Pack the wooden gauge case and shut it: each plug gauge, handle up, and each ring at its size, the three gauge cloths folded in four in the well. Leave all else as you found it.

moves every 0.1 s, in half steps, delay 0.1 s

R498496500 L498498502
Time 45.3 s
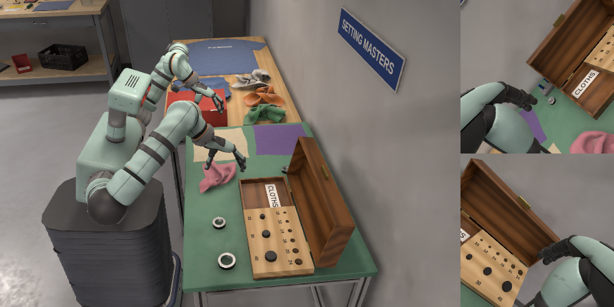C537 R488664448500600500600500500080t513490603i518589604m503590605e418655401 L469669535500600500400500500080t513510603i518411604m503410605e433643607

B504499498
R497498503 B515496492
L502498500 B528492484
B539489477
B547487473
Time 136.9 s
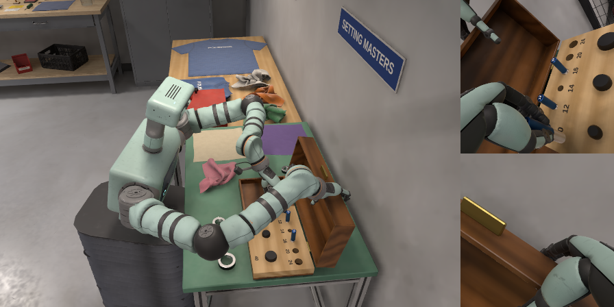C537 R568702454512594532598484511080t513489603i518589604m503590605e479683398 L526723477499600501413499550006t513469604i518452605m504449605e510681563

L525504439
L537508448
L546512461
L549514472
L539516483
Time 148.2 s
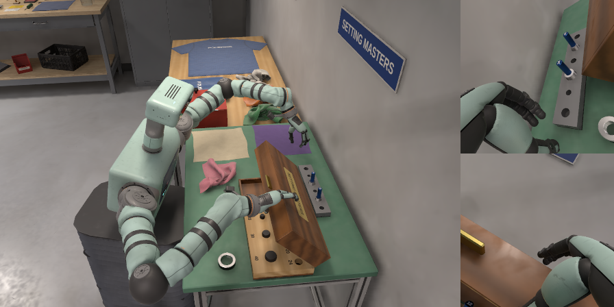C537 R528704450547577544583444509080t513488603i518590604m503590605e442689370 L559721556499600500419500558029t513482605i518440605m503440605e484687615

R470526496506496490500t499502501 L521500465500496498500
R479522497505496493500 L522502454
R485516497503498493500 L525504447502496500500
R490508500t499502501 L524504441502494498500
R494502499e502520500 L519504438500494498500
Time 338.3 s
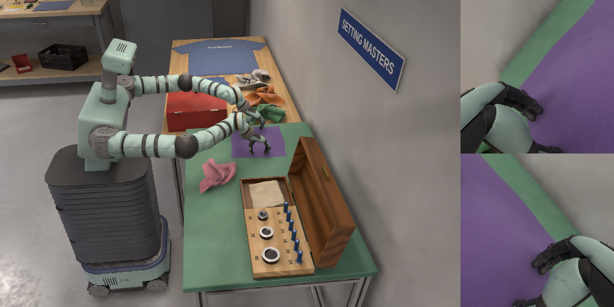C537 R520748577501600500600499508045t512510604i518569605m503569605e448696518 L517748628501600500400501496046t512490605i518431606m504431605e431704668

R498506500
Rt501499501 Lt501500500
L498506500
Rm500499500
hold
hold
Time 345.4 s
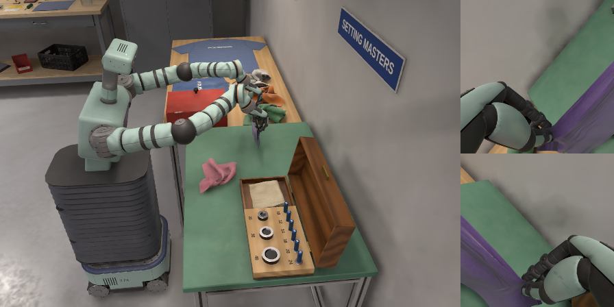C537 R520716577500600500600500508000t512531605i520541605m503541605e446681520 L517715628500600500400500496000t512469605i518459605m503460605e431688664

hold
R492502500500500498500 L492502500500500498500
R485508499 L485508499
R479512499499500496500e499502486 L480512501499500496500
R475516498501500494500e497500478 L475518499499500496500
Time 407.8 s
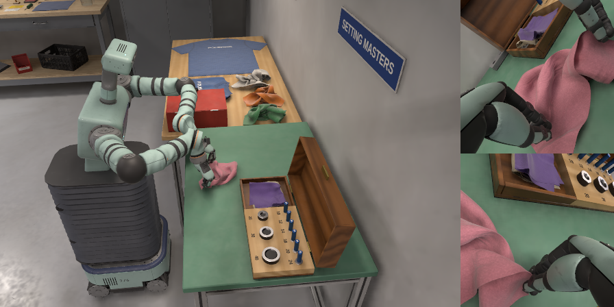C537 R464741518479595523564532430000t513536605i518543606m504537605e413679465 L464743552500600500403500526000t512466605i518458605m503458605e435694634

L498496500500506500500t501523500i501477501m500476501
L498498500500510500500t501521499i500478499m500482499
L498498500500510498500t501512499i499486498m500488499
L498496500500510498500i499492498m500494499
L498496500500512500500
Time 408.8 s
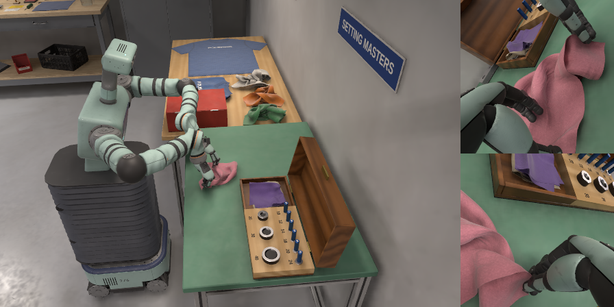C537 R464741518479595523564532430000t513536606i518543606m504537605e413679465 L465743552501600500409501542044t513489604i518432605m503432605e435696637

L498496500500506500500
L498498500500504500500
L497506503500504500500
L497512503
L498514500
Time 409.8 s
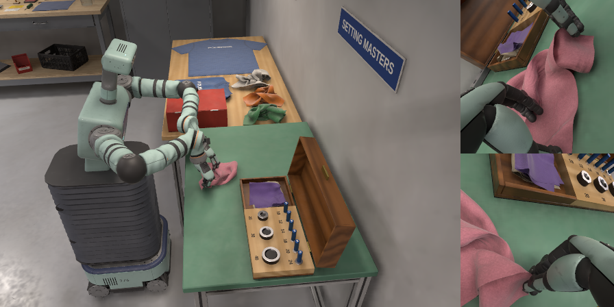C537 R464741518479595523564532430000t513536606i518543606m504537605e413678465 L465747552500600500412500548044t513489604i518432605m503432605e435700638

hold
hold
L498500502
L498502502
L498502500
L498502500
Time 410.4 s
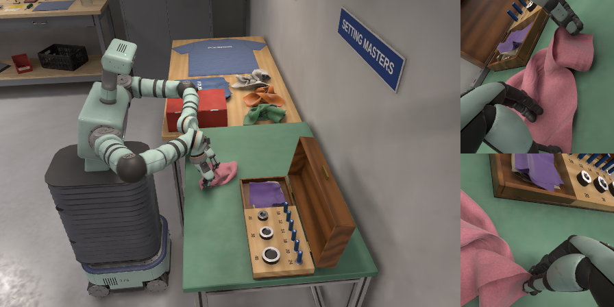C537 R464741518479595523564532430000t513536606i518544606m504537605e413678465 L465748552501600500412501548044t513489604i518432605m503433605e435700638

L498504500
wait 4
Lt501499501
Lm501499501
hold
L497504503
hold
Lt501499500m500499500
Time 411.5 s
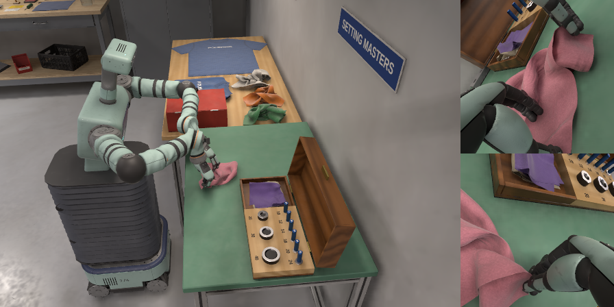C537 R464741518479595523564532430000t513536606i518544606m504537605e413679465 L465748552500600500412500548044t513489605i518432605m504432605e435700638

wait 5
Lt501499499m499500500
hold
hold
Lt501500500
hold
hold
Li500501500m500501501
hold
hold
Lt500500501
hold
Lm501500500
hold
Lt500501500
hold
hold
hold
Li500499500m500499500
Lt500502500
Lm499499500
hold
hold
hold
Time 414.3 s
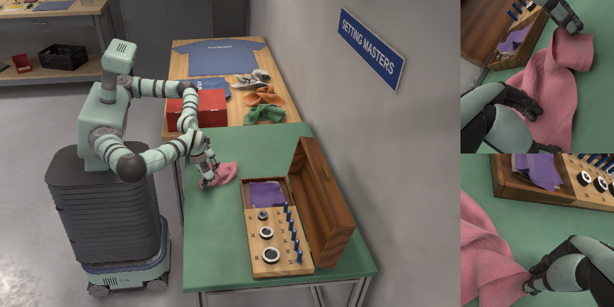C537 R464741518479595523564532430000t513536606i518544606m504537605e413679465 L465748552500600500412500548043t513488604i518432605m503432605e435700638

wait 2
Lt500498500i500503500m500503500
Lt500495500i500505500m500505500
hold
Li500505500m500505500
Lt500496500i500505500m500505500
Lt500496500i500505500m500505500
Lt500496500i500505500m500505500
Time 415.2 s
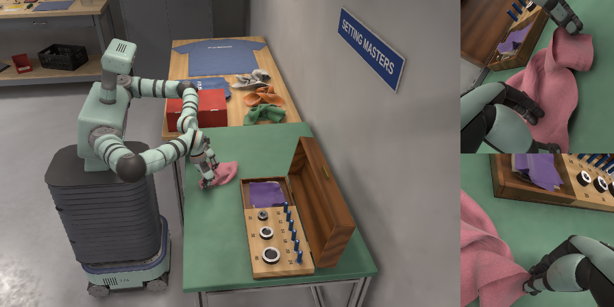C537 R464741518479595523564532430000t513536606i518544606m504537605e413679465 L464748552500600500412500548034t512486604i517439605m503440605e435700638

Lt500495500i500505500m500505500
Li500505500m500505500
Lt500495500i500505500m500505500
Lt501495500i500505500m500505500
Lt501495500i500505500m500505500
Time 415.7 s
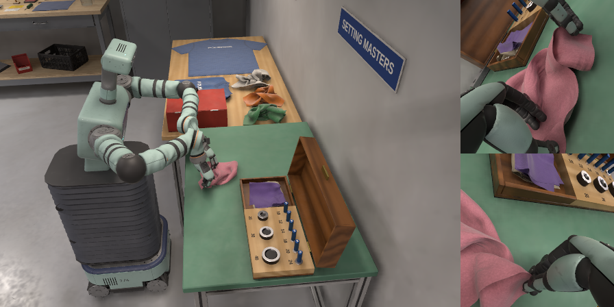C537 R464741518479595523564532430000t513536606i518544606m504537605e413679465 L464748552500600500412500548023t512482605i517445605m503447605e435700638

Lt501494500i500505500m500505500
Lt500494500i500505500m500505500
Lt500494500i500506500m500505500
Lt500494500i500506500m500505500
Lt500494500i500506500m500505500
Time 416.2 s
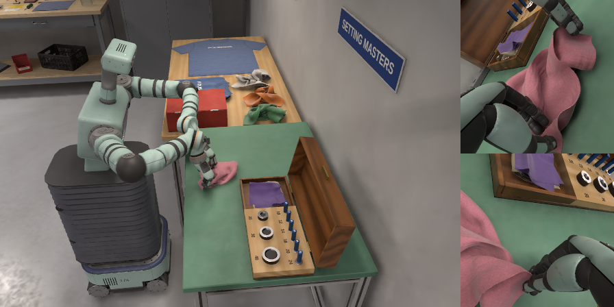C537 R464741518479595523564532430000t513536606i518544606m504537605e413679465 L464748552500600500412500548009t512475605i517453606m503454605e435700638

Lt500494500i500506499m500505500
L498504502t501493500i500506499m500505500
Lt501493500i500505499m500505500
Lt501492500
L498504500t501492498i500503499m501503499
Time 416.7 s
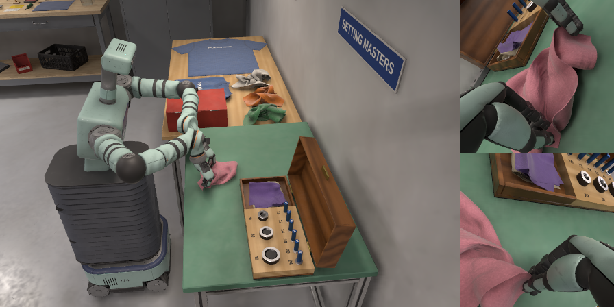C537 R464741518479595523564532430000t513536606i518544606m504537605e413679465 L464748552500600500412500548000t512471606i518459605m503460606e435700638

Lt501487496i499507498m501504498
Lt501484494i499510496m501505497
hold
hold
hold
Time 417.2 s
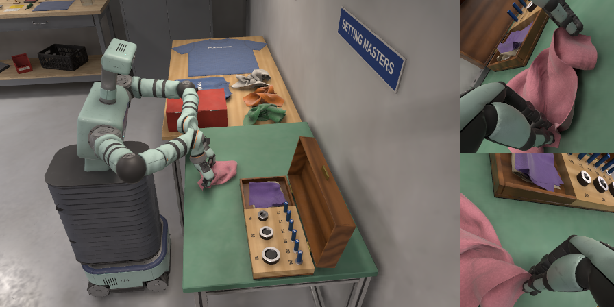C537 R464741518479595523564532430000t513536606i518544606m504537605e413679465 L464748552500600500412500548000t512471606i519461605m503461606e435700638

hold
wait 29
R500490502500496498500 L499496504500498500500
R502484502497490497500 L499488506t501483494
R502480502497486497500 L500474510500496500500
R503474503497484495500 L501464512
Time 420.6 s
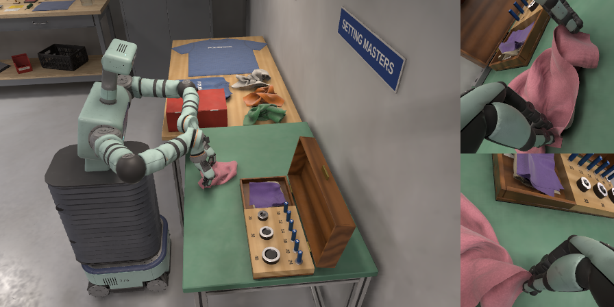C537 R465739517479596521569530434000t513536606i518544606m504537605e412678465 L465745553500600500411500546000t512470606i519461605m503460606e435698638

R503470505494480493500 L501460514500496500500
R505470505494478493500 L504456516500494500500
R508470506495478495500 L504456518500494500500
R508468508495478495500 L506458517500494500500
R509466510496478493500 L506458519500492500500
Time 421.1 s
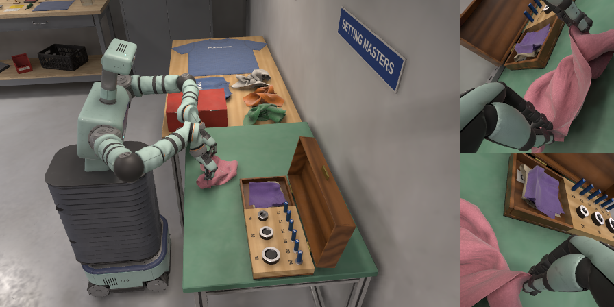C537 R467732518481597512582523447000t512536605i518544606m504537605e412677465 L466735556500600500410500543000t512470606i519461605m503460606e435692641

R509464510496478493500 L506458519500492500500
R509464512496478493500 L507458521500492500500
R511464514498478490500 L509458523500492500500
R512462516498478490500 L509460521500492500500
R512462518498478492500 L511460522500492500500
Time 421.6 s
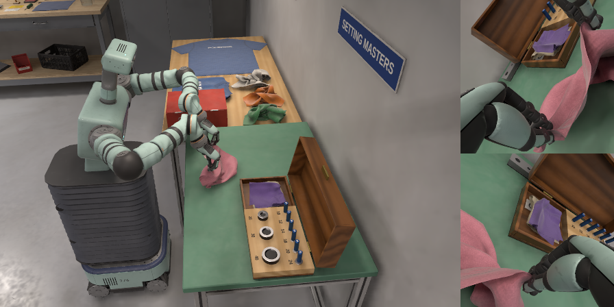C537 R471722521487599505594514467000t512536605i518543606m504537605e411675465 L469723562500600500406500535000t512470606i519461605m503460606e434684644

R512462518498478492500t502516495 L511460522500492500500
R512462518498478492500 L509462523500490500500
R510464516498480492500 L509464521500492500500
R507468515499482494500 L508466517500494500500
R507474513497486495500 L506472515500494500500
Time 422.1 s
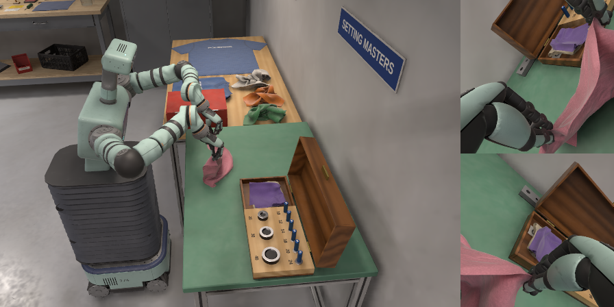C537 R475713525493600502599507487000t512536605i518543606m504537605e412674466 L473714568500600500404500527000t512470606i519461605m503460606e433678647

R504480509499490494500 L503480512500496500500
R501488506500494498500 L500488508
R498494502500498500500
L498496500
hold
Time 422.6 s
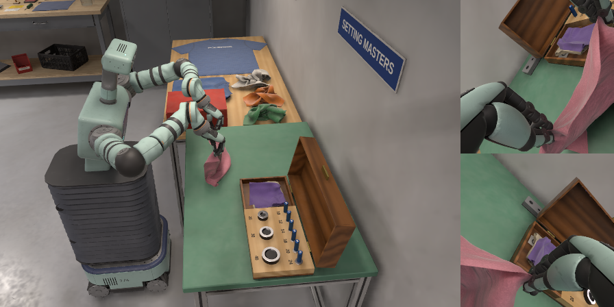C537 R476710526495600500600505492000t512536605i518543606m504537605e413674467 L474711569500600500403500526000t512470606i519461605m503460606e432676648

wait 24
R498496502
hold
hold
hold
hold
hold
hold
hold
hold
hold
hold
hold
hold
hold
hold
hold
hold
hold
hold
hold
hold
hold
hold
hold
L497496503
R502488508500498500500 L500490508500498500500
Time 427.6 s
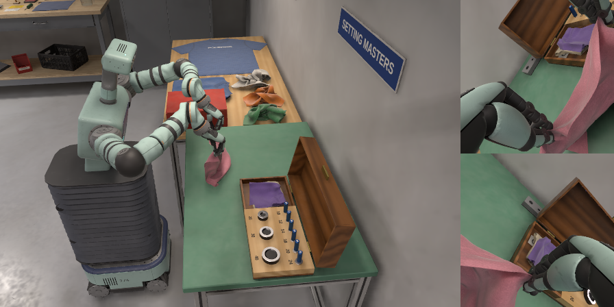C537 R476710526495600501600505492000t512536605i518543606m504537605e413674467 L474711569500600500403500526000t512470606i519461605m503460606e432676648

R506480515500498498500 L506480515
R509472521500496498500 L512472524500498498500
R512466526500494498500 L515466529500496498500
R515460529499494496500 L515462531500496500500
R517456531499494496500 L518460535500496500500
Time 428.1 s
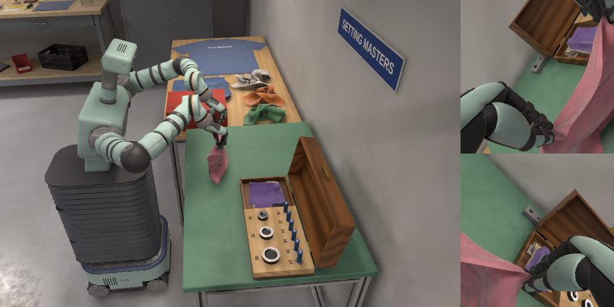C537 R479704531496600500600504495000t512536605i518543606m504537605e416672470 L477705574500600500403500523000t512470606i519461605m503460606e431674650

R520456532502494498500 L518458535500496500500
R520458532502492498500 L518458535500496500500
R518458535499492496500 L519458537500496500500
R519460537499494496500 L519462539502496500500
R521464536499494496500 L520464541502494498500
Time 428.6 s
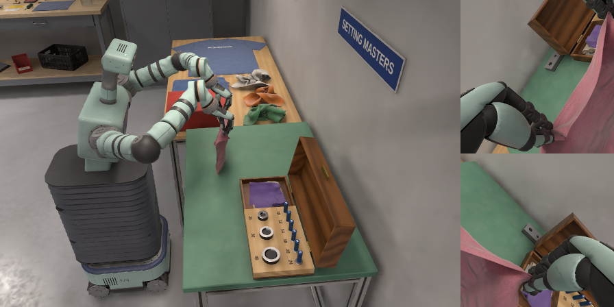C537 R486692541498600500600502502000t512536605i518543606m504537605e425668480 L483694585499600500402499519000t512470605i519461605m503460606e429669655

R521466538501494496500 L521466540500494498500
R521468540501494496500 L522468542500496500500
R521472540500496498500 L522472542500496500500
R524474542 L522474544500496498500
R524476544500498498500 L523476546500496498500
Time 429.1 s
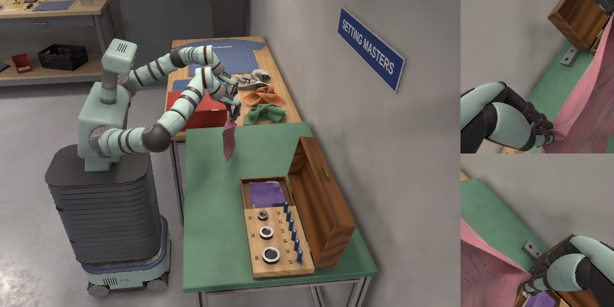C537 R493684552500600500600500507000t512536605i518543606m504537605e432665491 L490686596500600500401500515000t512470605i519461605m503460606e427667658

R524480544500496498500 L523478546500496500500
R526482543 L525480546500496500500
R527482545502498498500 L525482548502494500500
R527484545502498498500 L523484548
R523484540500498498500 L522484542500496498500
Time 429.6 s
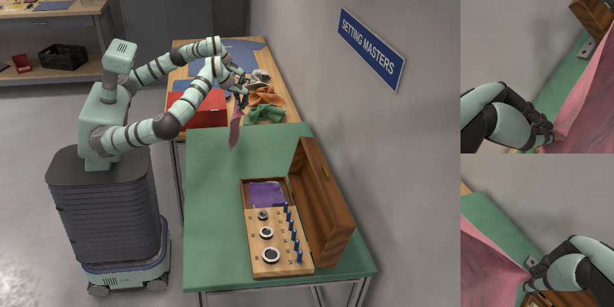C537 R501680564500600500600500509000t512537605i518543606m504537605e437664505 L498681609499600500401499511000t512470605i519461605m503460606e427667661

R521486536500498498500 L519484539500496498500
R515488529 L513486530
R511490520500498498500 L509490521500498500500
R505494511 L505494511
hold
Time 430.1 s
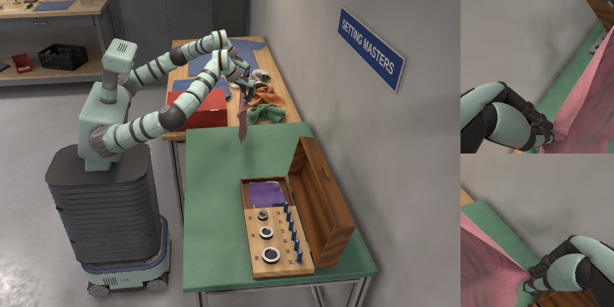C537 R506678571500600499599500511000t512537605i518543606m504537605e439663514 L502679617499600500400500509000t512470605i519461605m503460606e426667661

R496498499502500500500
hold
hold
hold
hold
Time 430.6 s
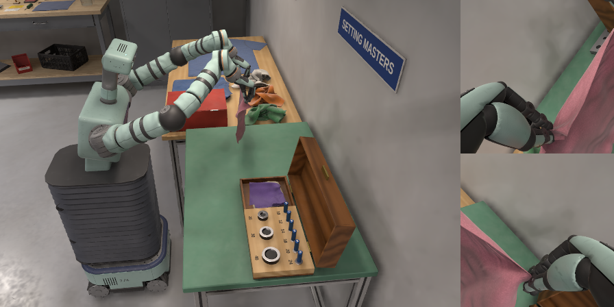C537 R506678571500600500599500511000t512537605i518543606m504537605e440663515 L502679617500600500400500508000t512470605i519461605m503460606e426667661

hold
hold
hold
hold
hold
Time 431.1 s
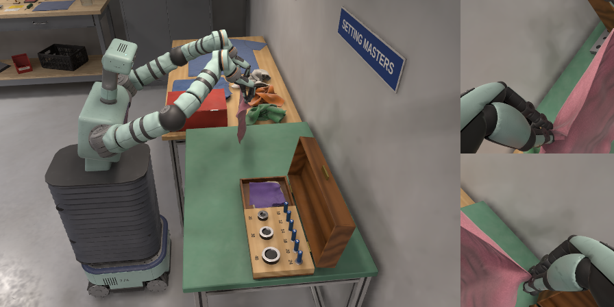C537 R506678571500600500599500511000t512537605i518543606m504537605e440663515 L502679617500600500400500508000t512470605i519461605m503460606e426667661

hold
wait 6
R498496500
R504500501500500498500 L504500501499500496500
R513504501501500494500 L513504503499500494500
R519510504500502490500 L519510504500500492500
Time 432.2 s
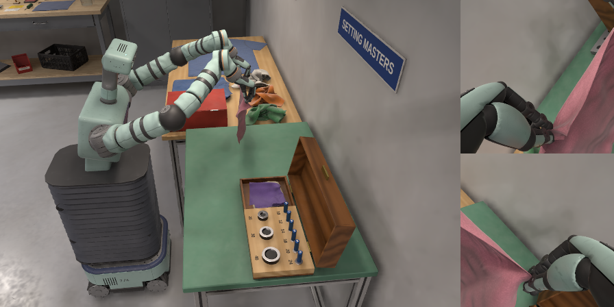C537 R507678572501600500599499511000t512537605i518543606m504537605e440663515 L503679617501600499400501508000t512470605i519461605m503460606e427667661

R524514505501502487500 L526512504500500490500
R521516503501502487500 L528514506499500488500
R515518503501504485500 L526518504499500488500
R509520504501504485500 L517520504499500486500
R503522503501502487500e504512489 L511520504499500486500
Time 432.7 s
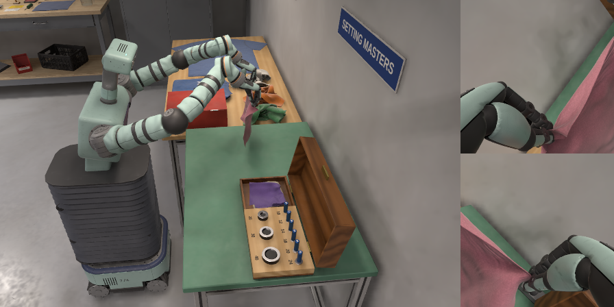C537 R514684573513599501599487508000t512536605i518543606m504537605e442668514 L512684618511599499401511509000t512470605i519461605m503461606e428673663

R497524503503502493500 L505522505498500490500
R492524502502504498500 L497524503
R485524499 L490526502
R479526499500502500500 L486526501
R473528498500502502500 L477528499
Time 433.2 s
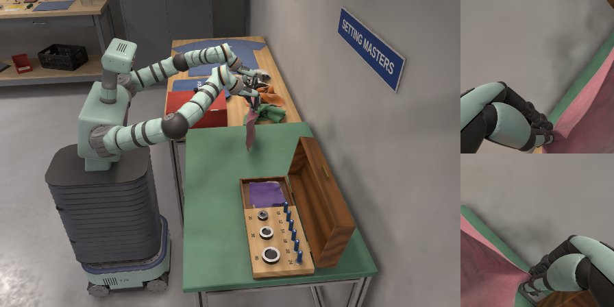C537 R512691573518598501598482505000t512536605i518543606m504537605e441670509 L512692619517598498402517508000t512470605i519461604m503461606e428678668

R469528497500504502500 L469528499
R465528500 L465528498
R465528500498500502500 L465530500
R467528497499500504500 L465530500
R467528499 L467528497500502502500
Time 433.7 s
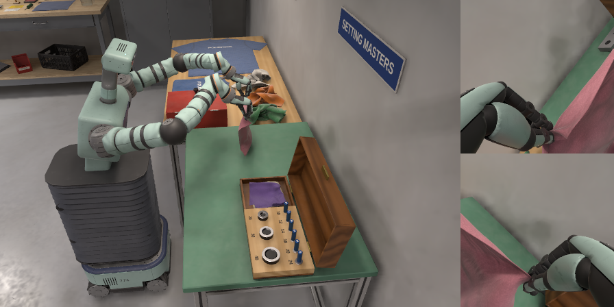C537 R504700573517599501599483504000t512536605i518543606m504537605e441672504 L504701619518598498402518508000t512470605i519461604m503461606e425682676

R467528497501500504500 L467528497
R467528497 L465530498
R467528499499502504500 L465530500
R467528499 L465528498500502502500
R467528497 L465528500
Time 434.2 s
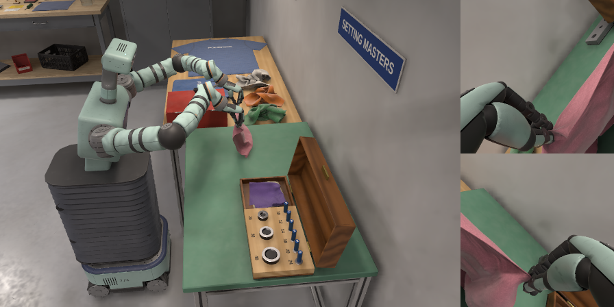C537 R495709572514599500599486503000t512536605i518543606m504537605e440673500 L495710618517599498402517509000t512470605i519461604m503461606e422685682

R467528497501500504500 L465528498
R467528497 L465530498
R467528497 L465530498498502502500
R467528499499502504500 L465528498
R467528499 L465528498
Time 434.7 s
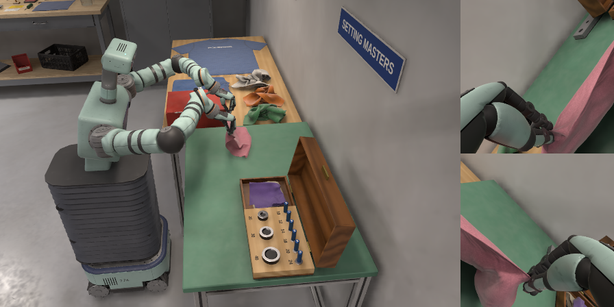C537 R486718572512599500599488502000t512536605i518543606m504537605e439675498 L486719618516599498402516511000t512470605i519461604m503461606e419688687

R467528499500500502500 L467530497500502502500
R467528497500500502500 L467530497
R467528497499500504500 L465528498
R467528499 L465528498500500502500
R467528499500502502500 L467530499
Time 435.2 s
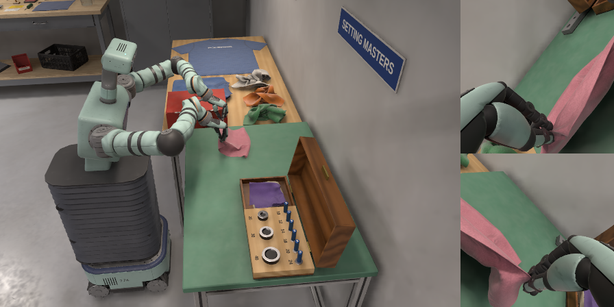C537 R478727571509600500600491502000t512536605i518543606m504537605e439677497 L476728617515599498402516511000t512470605i519461604m503461606e417692690

R467528497501502504500 L465530500500502502500
R467528497 L465528498
R467528497 L465528498
R465528498499500504500 L465528498
R465526498 L465526498500502502500e497508505
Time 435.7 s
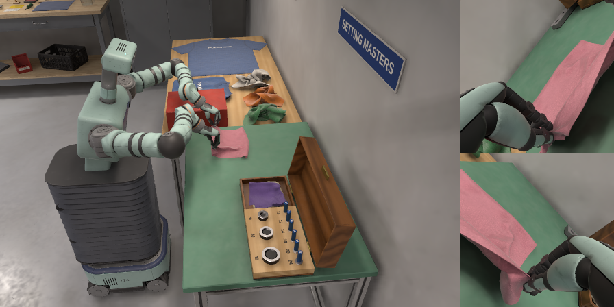C537 R469736571507600500600493501000t512536605i518543606m504537605e440680496 L467737617515599498402515512000t512470605i519461604m503461606e416696693

R467526499e505508505 L463526498
R467526499500500502500e504504509 L462524496
R467520497501500504500e502506510 L464520496
R469516497e503510505 L467514497
R473514498 L471510498
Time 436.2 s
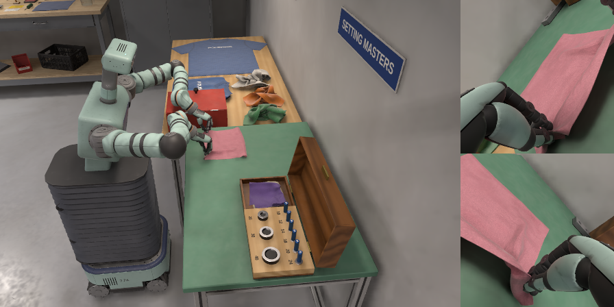C537 R460743570505600500600495501000t512536605i518543606m504537605e441681498 L458744616514599498402514513000t512470605i519461604m503461606e415698694

R479508499498500502500 L479506499
R489502498 L487502499
hold
hold
hold
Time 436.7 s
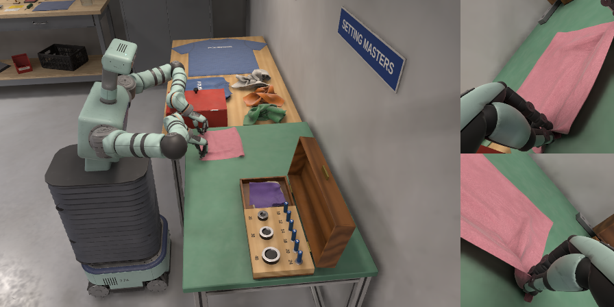C537 R456745570503600500600497501000t512537605i518543606m504537605e441682498 L454746616514599498402514513000t512470605i519461605m503461606e415699694

hold
hold
L500498498
hold
L498496498
hold
hold
L498498498
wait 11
Rt501510497i499494498m500502500 Lt501489497i498502499m500501499
Rt500491501i500509501m499515502 Lt500503499i500489502m499486501
Rt500477500i500522501m499526502 Lt500517500i500475502m500475500
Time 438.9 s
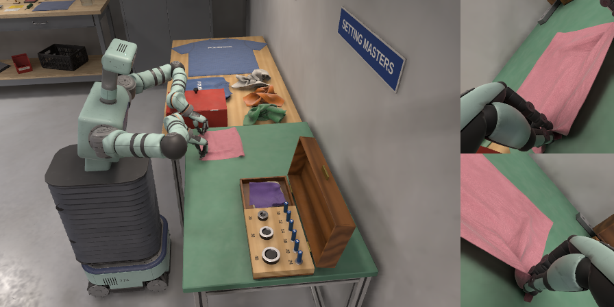C537 R456745570503600500600497501000t512536605i518543606m504537604e441682498 L454746615514599498402514513000t512470605i519461605m503460606e415699694

Rt501473499i500524499m500529501 Lt501521499i501471500m500475499
Rt501481498i500519498m500519499 Li499478498m501485498
Rt500489498m500510499 Lt500509499m500491499
Rt500496499
Li500499500
